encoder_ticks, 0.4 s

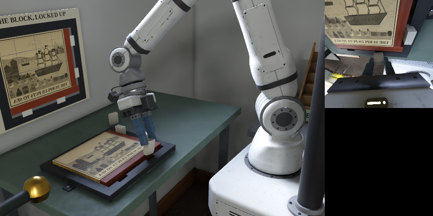R joints -31 14 123 23 64 9, 319 245 70, -44 15 -89, 9 -97 -21, 29. Torso joints 359. Base. Camera -201 803 461, 60 -71 -37, -78 -63 -4
1699,2203,3444,2311,2780,2150,29,359,0,0,2048

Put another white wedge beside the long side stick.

1700,2213,3451,2313,2764,2141,20,359,0,0,2048
